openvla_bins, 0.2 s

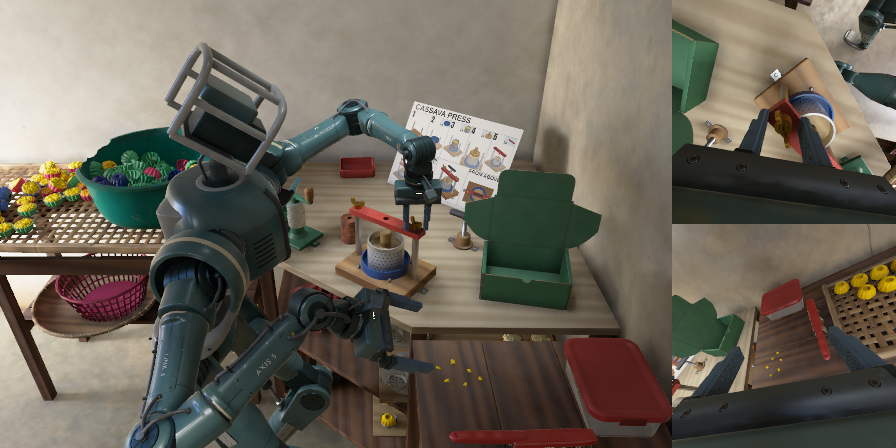R 144 193 986, 88 28 38, 5 75 -66, 110. L 204 2 1452, 4 84 54, -100 2 3, 38. Base. Camera 986, -4 -85 -53

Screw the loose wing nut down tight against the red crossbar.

128 128 128 128 128 128 255 128 128 128 128 128 128 108 128 128 128
